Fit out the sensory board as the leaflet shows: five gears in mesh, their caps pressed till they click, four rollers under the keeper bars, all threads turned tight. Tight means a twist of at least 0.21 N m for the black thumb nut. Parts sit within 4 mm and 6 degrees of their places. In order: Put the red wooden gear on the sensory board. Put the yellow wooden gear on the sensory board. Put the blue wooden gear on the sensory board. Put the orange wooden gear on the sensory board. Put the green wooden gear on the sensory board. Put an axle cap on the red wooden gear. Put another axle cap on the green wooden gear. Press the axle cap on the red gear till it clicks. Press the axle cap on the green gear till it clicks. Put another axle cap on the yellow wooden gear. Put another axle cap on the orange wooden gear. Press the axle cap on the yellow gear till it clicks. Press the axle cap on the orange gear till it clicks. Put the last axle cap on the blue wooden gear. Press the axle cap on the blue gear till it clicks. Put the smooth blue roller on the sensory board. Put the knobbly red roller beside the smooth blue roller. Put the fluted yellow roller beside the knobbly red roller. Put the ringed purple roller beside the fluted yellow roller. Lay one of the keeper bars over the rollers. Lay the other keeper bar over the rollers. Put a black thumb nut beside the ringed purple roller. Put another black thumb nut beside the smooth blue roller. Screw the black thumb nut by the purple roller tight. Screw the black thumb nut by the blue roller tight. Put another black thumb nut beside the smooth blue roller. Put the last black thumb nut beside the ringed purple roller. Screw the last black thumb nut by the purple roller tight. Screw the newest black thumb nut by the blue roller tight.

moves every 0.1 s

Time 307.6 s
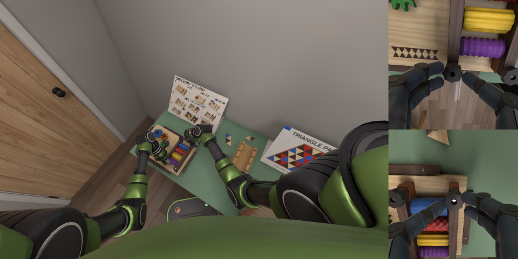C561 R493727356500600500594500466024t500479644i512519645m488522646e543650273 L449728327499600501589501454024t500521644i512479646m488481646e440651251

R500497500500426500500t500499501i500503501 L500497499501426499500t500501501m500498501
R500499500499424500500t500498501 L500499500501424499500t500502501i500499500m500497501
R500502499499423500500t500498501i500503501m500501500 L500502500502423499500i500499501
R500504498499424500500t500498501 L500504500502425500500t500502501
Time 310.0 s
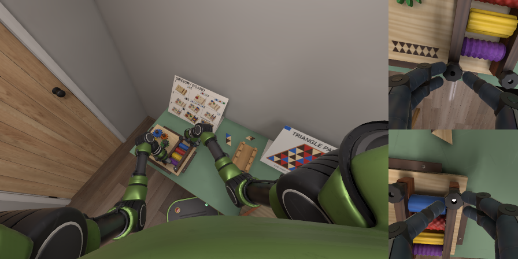C561 R493727356501600500597499475025t500479645i512519646m488521646e543649274 L449727327498600500593501463024t500522645i512482646m488479646e440651249

R499498500500424501500t500498500i500502500m500501500 L501498501501424499500t500501500m500499500
R500500500499423501500i500502500 L501500501501423499500t500501501m500499500
R501503500499423500500i500502500 L500503501502423500500i500498501m500499500
R501505499499428500500 L500506500502428500500m500499500
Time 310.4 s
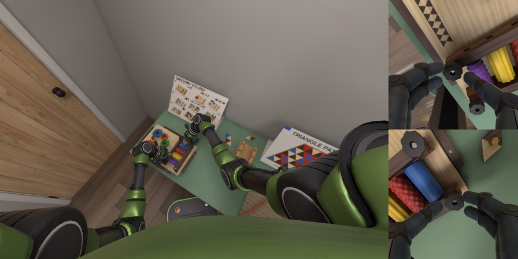C561 R493727356500600501580499560028t500477645i512522646m488522646e537645288 L449728327499600498587502549028t500523645i512479646m488478647e441651235

R501507498499436500500 L500508499503436500500t500501500
R500509497499444499500 L500509499503444500500t500499500i500501500m500501500
R500507498499469499500t500504500i500496500m500495500 L501507500502468500500
R500504498499502499500 L501504500502502500500t500492497i500507498m500506498
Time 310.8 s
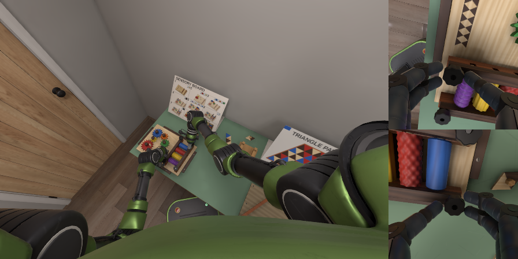C561 R493730356499600501526499596028t500477645i512522646m488522646e530639300 L449730327499600499538501592028t500523645i512478647m488478647e441651228

R501501499499531500500i500496500m500501500 L501502500501531500500t500483494i500513496m500513496
R501501499499551500500i500499499m500498499 L501500499500551500500t500476489i500519493m500519493
R500500499500563500500t500508497i500495498m500492497 L502499499500564500500t500479491i500515495m500515495
R500499499500572500500t500514494i500490496m500487496 L502499499500572500500
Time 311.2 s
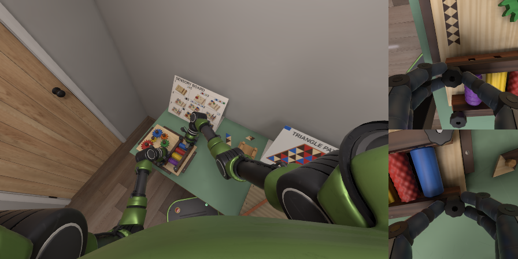C561 R493731355501600500567500574022t500480645i512518646m488520646e534642294 L449731327498600499576502565018t500519644i512483645m488483645e441651232

R500499499500576501500t500515493i500489496m500487495 L501499498500576499500t500481492i500513495
R500499499501577501500t500516494i500488497m500486496 L501499498499577499500t500482493i500512496m500513496
R500498499501577501500i500488496 L500499498499577499500t500483494
R500498499501572501500t500516494 L500498498499572500500m500512496
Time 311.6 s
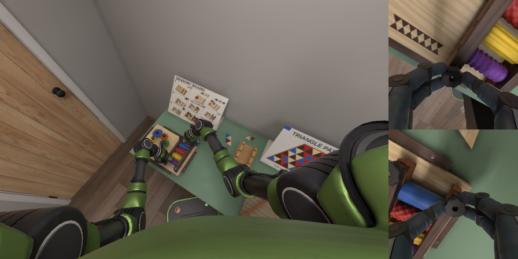C561 R493731356501600499600499495019t500482644i512517646m488519646e541648279 L450731327499600501598502482019t500518644i512483646m488482646e440651246

R500498498501565501500t500516494 L500499498498565500500t500484494i500511496
R500498498501557501500t500513495i500490497m500489496 L500499499498557500500t500486495i500510497m500511497
R499494498501529501500t500506498i500496499m500495499 L500495499499529500500t500494498i500505499m500505499
R498489497501493501500t500500499i500501500m500501500 L500490499500493500500t500501500i500500499m500500499
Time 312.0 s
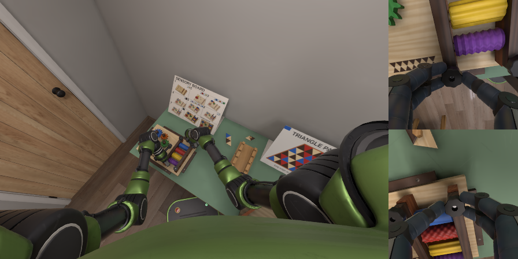C561 R493731356500600499576499435020t500481644i512517646m488519646e543650270 L449731326500600501566501425019t500519644i512483646m488482646e440650256

R498485497501462501500t500498500i500502500m500502500 L500486500500461500500t500502500i500499500m500499500
R499486498501442500500t500498500m500502500 L500486500500441500500i500499499m500499499
R499491498501431500500i500500499m500502500 L500491499500431500500i500499500
R499496500501425501500i500502500m500502500 L500497499501426500500t500501500i500497500m500498500
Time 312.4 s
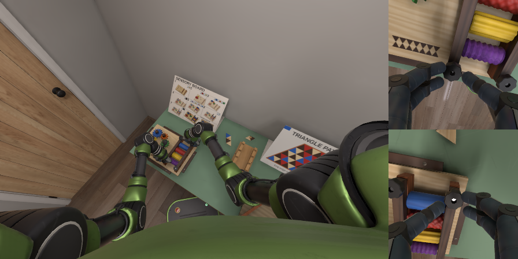C561 R493727356501600500599499483024t500479644i512519646m488521646e542649276 L449727327499600500596501471023t500520644i512481646m488480646e440651248

R499499500500423501500t500498501 L501500500501424499500t500502501i500497501m500498501
R500502500499423501500t500498501i500503501 L501502500502423499500t500503501i500497501m500498501
R501504499499425500500t500498501m500501500 L500504500502424499500
R501506498499431500500 L500507499502431500500m500499500
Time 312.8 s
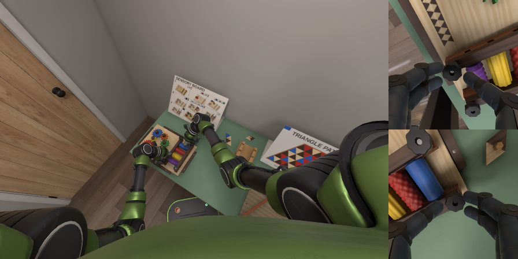C561 R493728356500600501575499566027t500478645i512522646m488522646e536644290 L449728327499600499583502556027t500523645i512478647m488478646e441651234

R501507498499439499500t500499500 L500509499502440500500i500499500
R501508498499451499500t500504500i500496500m500496500 L500509500502452500500t500496500i500504500m500504500
R500506499499482499500t500503499i500497499m500497499 L500506500502482500500
R500503499499514500500t500511497i500492498m500492498 L501503500502514501500t500499500i500501500m500500501
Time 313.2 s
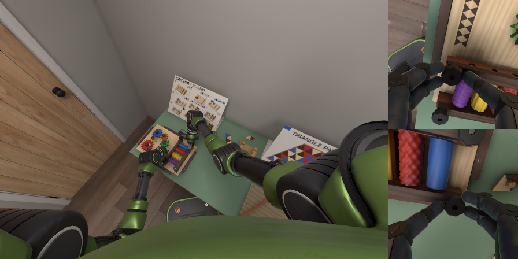C561 R493731355499600501526499597024t500479645i512520646m488521646e530638300 L449731327500600499538501593024t500521645i512480647m488480647e441651228

R500501499499540500500t500502500i500498500m500498500 L501501499501540501500t500495498i500504498m500504498
R501500499500556500500t500508497i500494498m500492498 L502501499500557501500t500488495i500509496m500509496
R500500499500567500500t500515494i500490497m500486496 L502500499500567500500t500483493i500513495m500512495
R500500499500574500500t500517493i500488496m500484495 L501499499500574499500t500483493m500511496
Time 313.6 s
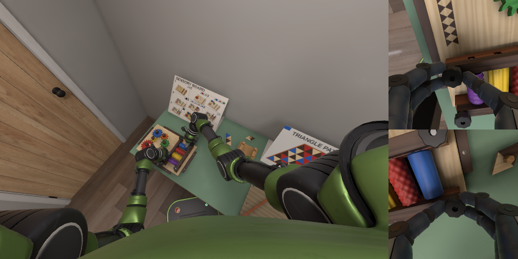C561 R493731356501600501573499568020t500482644i512517645m488520646e535643293 L449731327498600500581502558020t500519644i512482646m488482645e441651234

R500499498500577501500t500515494m500485495 L501498499499576499500i500513496m500510497
R501499498500577501500t500514495i500490497 L501498499499577500500t500482493i500515495m500512496
R500499497500576501500t500513495i500491497m500486495 L500498499499576500500m500513496
R500499497501570501500 L500498499499570500500i500516495
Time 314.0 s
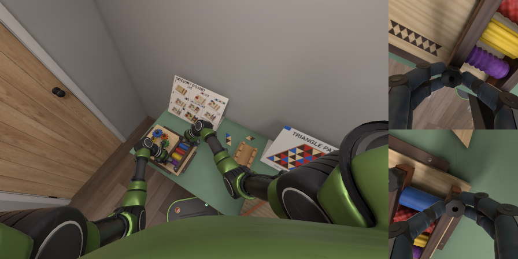C561 R493731356501600499599499486019t500482644i512516646m488520646e541649278 L450731326499600501596502473019t500518644i512482646m488482645e440651247

R499499497501564501500t500512496m500487496 L500498499498563500500t500483493
R499497497501547501500t500508497i500494498m500491497 L500496499498547500500t500489496i500510497m500509497
R498492496501513501500t500502500i500499500m500498500 L500492500499512500500t500497499i500502499m500502499
R497487496501478501500t500499500i500501500m500501500 L500487500500477500500t500501500i500499500m500499500
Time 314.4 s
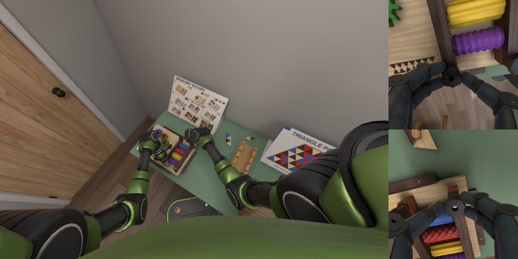C561 R493731356500600499576499435020t500481645i512517646m488520647e543650270 L449731326500600500566500425020t500519644i512481646m488482646e440650256

R498485496501451501500t500498500i500502500m500502500 L500485500501450500500t500502500i500499500m500499500
R498488497501435501500t500499499m500502500 L500488500501435500500
R499494499501427501500i500501500 L500495499501428500500i500498500m500499500
R499498501500424501500t500498500i500503500 L501498500501424500500t500502501i500498500m500498500
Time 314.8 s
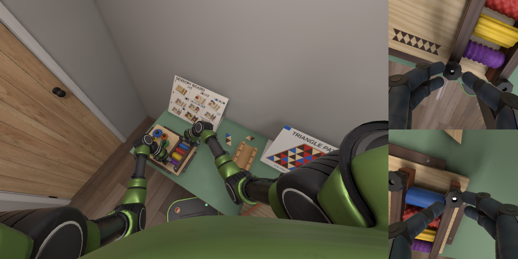C561 R493727356501600501600499494024t500480644i512519646m488522647e542649277 L450727327499600500598501482023t500520644i512480646m488480646e440651247

R500501501499423501500t500497501 L500501501501423500500t500502501i500498500
R500503500499423500500i500503500 L500503501501423499500t500503501i500498500m500498500
R501505498499427500500 L500506500502428499500
R501506497499435500500 L500508499503436500500
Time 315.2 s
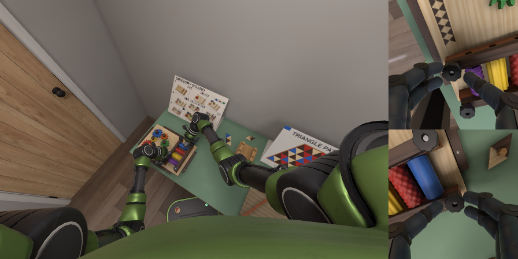C561 R493728355500600501568499574028t500477645i512522646m488522647e535643292 L449728327499600498576502565028t500523645i512478646m488478646e441651232

R501508497499443499500 L500509498502443501500
R501507498499456499500 L500508499502456501500
R500504499499473499500 L501505501502473500500
hold
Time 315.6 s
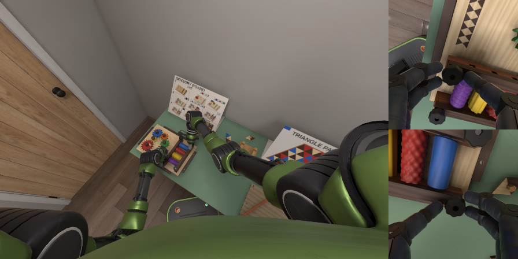C561 R493731355500600500518500598029t500477645i512523646m488523647e529638302 L449731327499600499530501595029t500523645i512478646m488478646e440651228

hold
hold
hold
R501499499500516500500t500504500i500496500m500495500 L499499498500516501500t500496500i500504500m500504500
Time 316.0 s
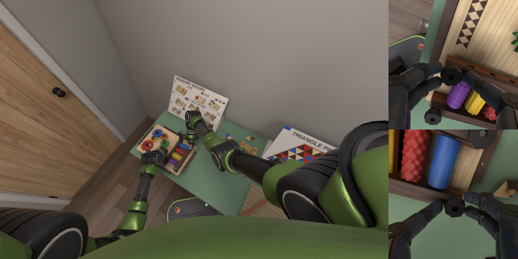C561 R493731355500600500515500599029t500477645i512523646m488523647e528637302 L450731327500600500528500596029t500523645i512478646m488478646e440651227

R501499499500533500500 L499499498500533501500
R503500499500546500500m500499500 L499499498500546500500t500496500i500504500
R502500499500557500500i500499500m500497499 L501499498500557500500t500498499i500501500m500501500
R501500499501566500500t500508497i500495498m500493497 L501499498500566499500t500490496i500505498m500505498
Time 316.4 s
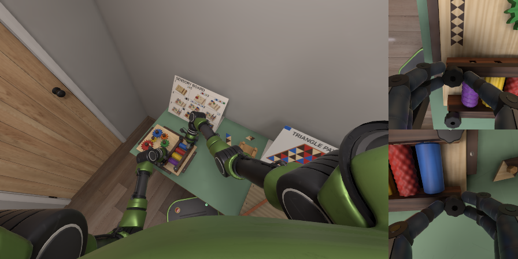C561 R493731355501600500557500582024t500479645i512520646m488521647e534641296 L449731327499600500567501575024t500522646i512481646m488481646e441651230

R501499499501573501500t500515494i500490497m500488496 L501499498500574500500t500483493i500510496m500510496
R500499499501576501500t500516493i500490496m500487495 L501499499500577499500t500481492i500512495m500512495
R500499500501577501500i500490497m500488497 L500498498499577500500m500512496
R501498500501576501500m500489497 L500498498499576500500t500481492i500513495m500514495
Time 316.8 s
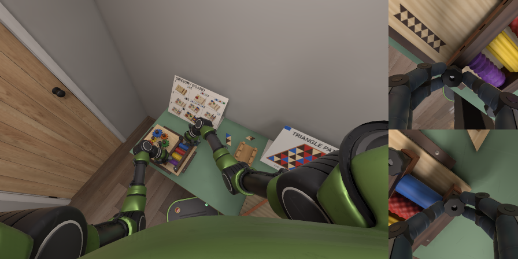C561 R493731355501600499600499510019t500481644i512517645m488518646e540648281 L449731326499600501600501497020t500520644i512483645m488482645e440651243

R501498499501570501500t500514495 L500498498499570500500
R501498499501563501500 L500498498498564500500
R500497499501550501500t500510497i500494498m500493498 L500496498498550500500t500486495i500509497m500510497
R500492499502516500500t500503499i500498500m500498500 L500492498499516500500t500496499i500503499m500503499
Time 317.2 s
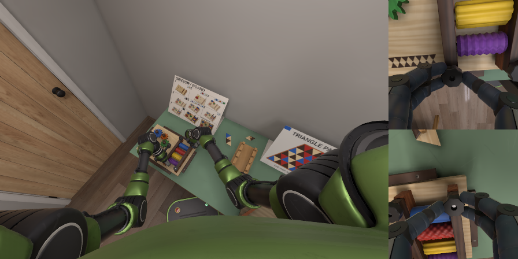C561 R493731355500600499579499438020t500481645i512517646m488517646e543650270 L449731326500600501570501428020t500519644i512483645m488482645e440650255

R500487498502480500500t500499500i500501500m500501500 L500487499500480500500t500501500i500499500m500499500
R500484498501452500500t500498500i500502500m500502500 L500485499500452500500t500502500
R500488498501436500500i500502499m500502499 L500488499500436500500
R499494499500428500500i500502500m500503500 L501494499500428499500i500498500m500499500
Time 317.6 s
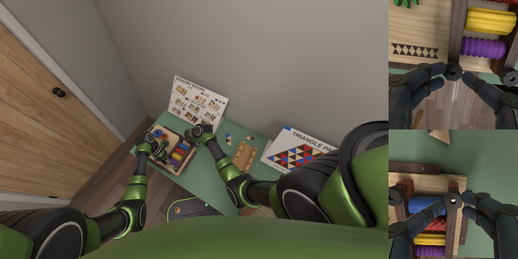C561 R493727355501600500596499471023t500479645i512519646m488519646e543650273 L449728326499600501591501459022t500521644i512482645m488481646e440651250

R499498500500424500500t500499500i500503500m500503500 L501498500501425499500t500501501i500497501m500498501
R499500501499423501500t500498500 L501500501501424499500t500502501i500496501m500497501
R500503499499423500500i500502501 L500503501501423500500
R501505498499427500500m500501500 L500505500502426499500
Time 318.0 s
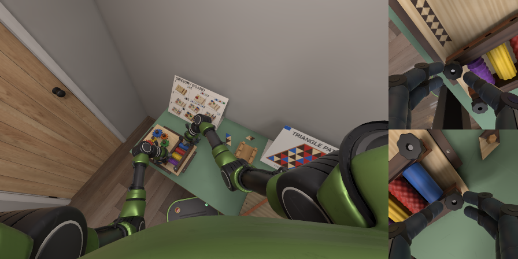C561 R493728356500600501583499555028t500477645i512521646m488522646e538645288 L449728327499600499590502544027t500523645i512479646m488479646e441651236

R501507497499434500500 L500508499503434500500
R501508497498442499500i500501500 L500509499503442500500t500501500m500499500
R501508498498461499500t500504501i500495500m500495500 L501508500502463500500t500496500i500504500m500504500
R501505499499495499500 L501505500502496500500
